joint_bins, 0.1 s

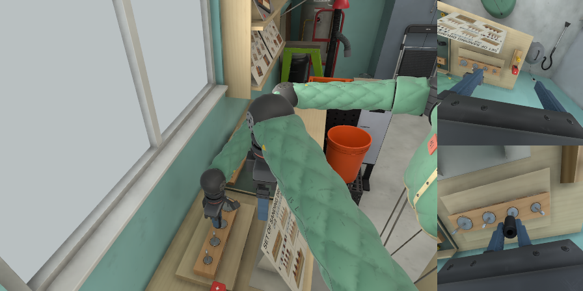R joints 84 12 -100 81 -95 78 -106, 815 129 204, 0 0 -100, 6 100 0, 24. L joints 105 64 -83 121 106 -104 60, 619 318 583, 0 0 -100, 0 100 0, 110. Torso joints 862. Base. Camera 581 770 1058, 25 -77 -59, -96 -26 -6

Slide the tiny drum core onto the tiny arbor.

127 120 129 118 129 128 126 38 128 128 128 128 128 128 128 255 128 128 128 128
